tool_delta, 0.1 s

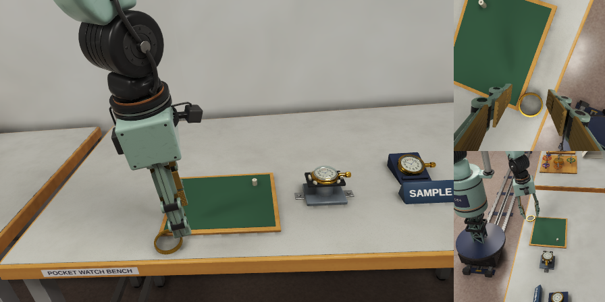R -134 409 518, 5 99 14, 17 13 -98, 69. Camera 489, -5 48 88, 100 9 0

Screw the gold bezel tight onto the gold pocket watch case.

R470507510502495501500
